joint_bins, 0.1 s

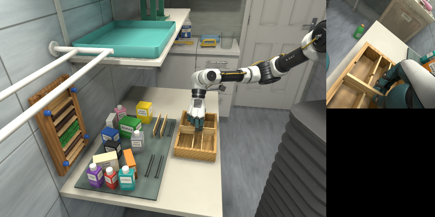R joints -1 48 103 79 -78 -59, 375 -349 76, -1 0 -100, 38 93 -1, 0, tips 15 40 124, 23 55 126, 7 56 125, -10 43 56, -22 41 51. Torso joints 437. Base. Camera 657 422 696, -13 -83 -54, -99 17 -2

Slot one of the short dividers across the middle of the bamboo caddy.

126 130 128 130 133 128 0 128 128 128 128 128 128 128 128 128 128 128 128 128 128 128 128 128 128 128
